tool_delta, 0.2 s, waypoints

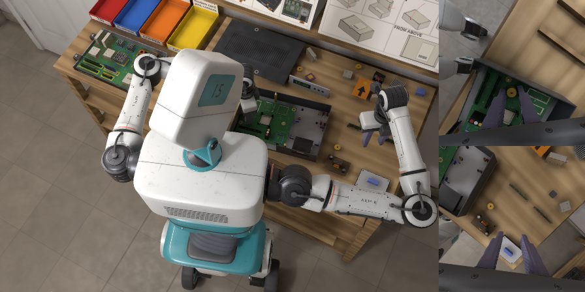R 363 1298 635, 0 100 0, 100 0 10, 40. L -37 1407 811, 0 100 -1, -24 0 97, 27. Base. Camera 1448, -9 89 44, 100 10 0

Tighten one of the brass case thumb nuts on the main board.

R500500500 L500500499500500458500
